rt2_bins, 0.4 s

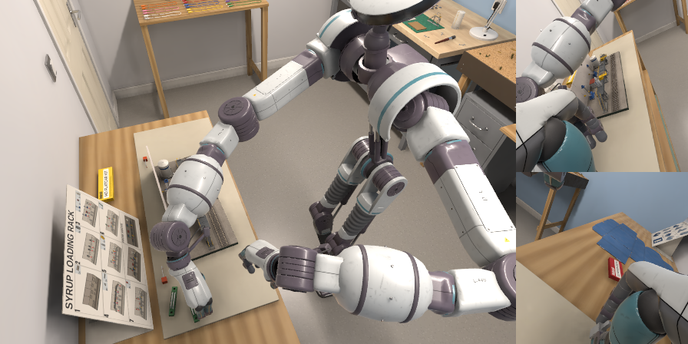R 721 374 937, -1 5 -100, -13 99 5, 1, tips 21 42 153, 24 72 155, 8 54 85. L 541 400 1081, 0 0 -100, -42 91 0, 51, tips 22 -22 153, 30 -93 155, 6 -94 155. Base. Camera 686 809 1958, -21 -64 -74, -95 31 -1

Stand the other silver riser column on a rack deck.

0 126 99 142 126 123 126 255 128 128 128 128 128 128 128 128 128 128 128 128 128 128 128 146 128 128 128 128 128 128 128 128 128 128 128 128
